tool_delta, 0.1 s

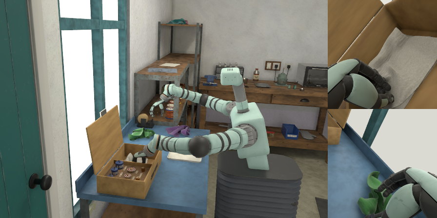R -27 596 1861, 5 97 -25, -98 0 -18, 44, tips 12 11 105, 18 67 105, 3 67 106. L -113 734 1374, -8 100 3, 95 9 -30, 5, tips 13 -31 104, 17 -48 105, 3 -48 105. Base. Camera 758, 1 28 96, 100 -3 0

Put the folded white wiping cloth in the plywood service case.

R500500500500500500501t500500500i500500500m500500500 L500500489500500500507t499506501i500500500m500500500 B500500500
